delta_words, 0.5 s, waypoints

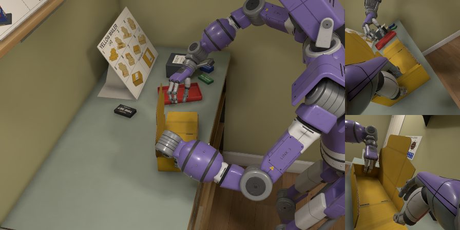R -11 1003 1395, -10 90 -43, -72 -36 -59, 38, tips 15 20 125, 24 73 125, 6 74 126, -10 40 66. L -25 1061 1075, -3 100 1, -10 1 -99, 3, tips 15 -46 123, 23 -64 124, 6 -64 123, -10 -44 56. Base. Camera 1921, -2 61 79, 100 4 0

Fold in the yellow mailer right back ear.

R left 64 down 40 away 15 tipnear 1 ccw 3 tipright 1 open 1t500500500i500500500r500500499 L down 16 tipright 1 close 3t505469483i499513496m500512495r500501500 B500500500
